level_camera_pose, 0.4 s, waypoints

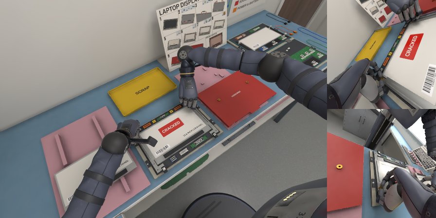R 91 632 463, 0 100 -6, 6 -6 -100, 1, tips 18 34 106, 19 57 108, 7 44 67, -10 41 61, -22 40 55. L -142 633 312, 0 100 6, -2 6 -100, 1, tips 17 -35 106, 19 -58 109, 7 -44 65, -10 -42 58, -21 -41 53. Base. Camera 634, -4 82 58, 100 5 0
R523658366500600494506494400001t500500500i500500500m500500500r500500500l500500500 L465658328500600506498506400001t500500500i500500500m500500500r500500500l500500500 B500500500

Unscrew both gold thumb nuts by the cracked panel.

R523658367497600495445494416005t500497501i500503500m500500501 L465658328503600505440506420006t500503500i500497500m500500502r500500501l500501501
